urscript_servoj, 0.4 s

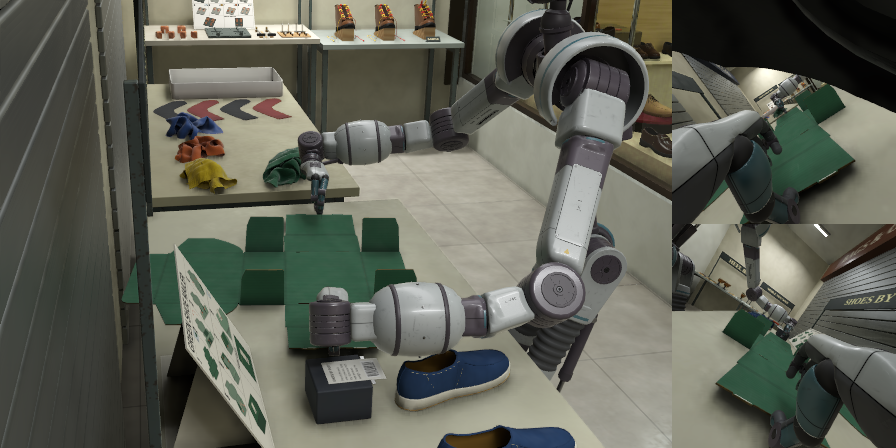R joints 34 47 -21 71 117 -88 -96, 594 -368 47, 0 50 -87, -1 87 50, 38, tips 23 17 141, 23 97 142, 9 54 93. L joints 30 39 -8 74 106 -93 -92, 590 352 44, 0 -49 -87, -1 87 -49, 39, tips 24 -15 142, 23 -96 141, 8 -54 93. Torso joints 545. Base. Camera 693 1938 945, -6 -92 -38, -100 5 3
servoj([0.5954, 0.8120, -0.3703, 1.2370, 2.0411, -1.5334, -1.6824]) # right
rq_move(174) # right
set_thumb([0.023, 0.017, 0.141]) # right
set_index([0.023, 0.097, 0.142]) # right
set_middle([0.009, 0.054, 0.093]) # right
servoj([0.5201, 0.6786, -0.1409, 1.2867, 1.8475, -1.6277, -1.5994]) # left
rq_move(171) # left
set_thumb([0.024, -0.015, 0.142]) # left
set_index([0.023, -0.096, 0.141]) # left
set_middle([0.008, -0.054, 0.093]) # left
set_torso([0.545])
set_base([0.000, 0.000, 0.0000])

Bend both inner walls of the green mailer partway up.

servoj([0.5942, 0.8066, -0.3460, 1.2334, 2.1372, -1.5706, -1.6751]) # right
rq_move(188) # right
set_thumb([0.022, 0.024, 0.139]) # right
set_index([0.023, 0.096, 0.141]) # right
servoj([0.5210, 0.6620, -0.1027, 1.2845, 1.9308, -1.6650, -1.5819]) # left
rq_move(188) # left
set_thumb([0.023, -0.024, 0.138]) # left
set_base([0.000, 0.000, 0.0001])
